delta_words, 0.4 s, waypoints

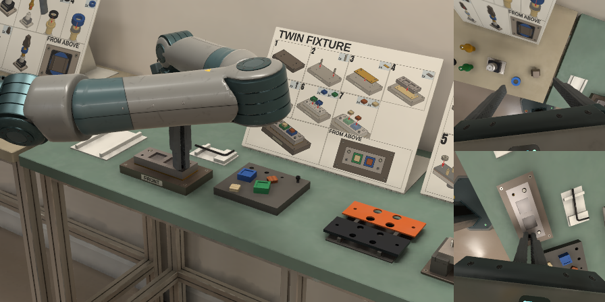R -104 762 1468, 0 100 0, 90 0 45, 8. L -536 534 1892, 0 100 0, 98 0 -17, 128. Camera 817, 0 45 89, 100 1 0

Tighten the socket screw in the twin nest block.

R up 1 away 2 cw 63 close 8 L right 0 tipaway 0
